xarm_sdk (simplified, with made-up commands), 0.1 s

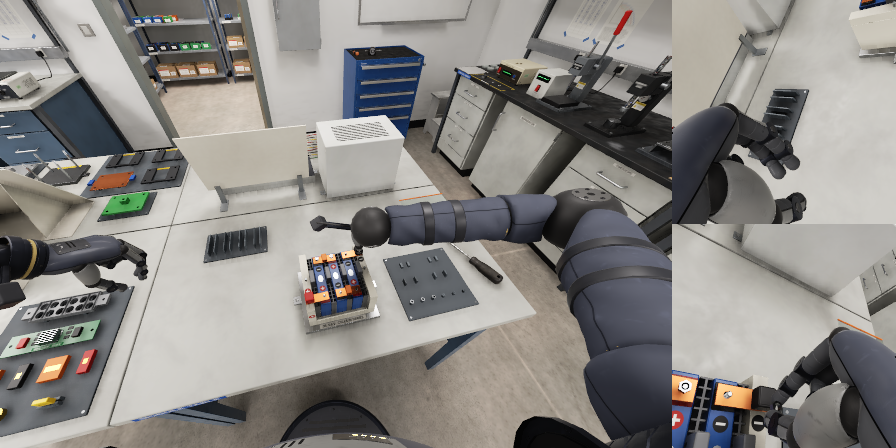R 511 -88 162, -1 0 -100, 98 -19 -1, 0, tips 15 36 124, 16 56 125, 6 45 63, -10 43 56, -22 42 51. L 392 400 243, -1 0 -100, -82 57 0, 19, tips 15 -30 124, 24 -64 125, 7 -64 125, -10 -40 66, -22 -39 60. Base. Camera 129 -4 676, 67 -4 -74, -5 -100 0
right.set_servo_cartesian([510.8, -87.6, 162.0, -179.6, 0.1, 78.8])
right.set_gripper_position(0)
right.move_thumb(15.3, 35.8, 124.0)
right.move_index(16.3, 55.7, 125.5)
right.move_middle(6.5, 45.4, 62.9)
right.move_ring(-10.5, 42.5, 55.7)
right.move_little(-21.9, 41.8, 50.8)
left.set_servo_cartesian([392.1, 399.8, 242.8, 179.7, -0.2, -125.0])
left.set_gripper_position(167)
left.move_thumb(15.1, -29.8, 124.1)
left.move_index(23.7, -63.7, 125.5)
left.move_middle(6.7, -63.7, 125.0)
left.move_ring(-10.3, -40.2, 65.7)
left.move_little(-21.7, -38.7, 59.8)
base.move(0.0, 0.0, 0.0)

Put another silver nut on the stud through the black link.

right.set_servo_cartesian([517.0, -69.8, 160.8, -180.1, 0.1, 79.8])
right.move_thumb(16.9, 47.0, 120.4)
right.move_index(17.8, 44.5, 121.7)
right.move_middle(6.4, 45.4, 62.7)
right.move_ring(-10.7, 42.8, 55.4)
right.move_little(-21.5, 41.8, 50.8)
left.set_servo_cartesian([392.3, 400.0, 242.6, 179.7, -0.2, -125.1])
left.set_gripper_position(170)
left.move_thumb(15.3, -29.8, 124.1)
left.move_index(23.8, -63.7, 124.9)
left.move_middle(6.6, -62.9, 125.0)
left.move_ring(-10.3, -40.1, 65.6)
left.move_little(-21.4, -38.6, 59.9)
base.move(0.1, 0.0, 0.0)
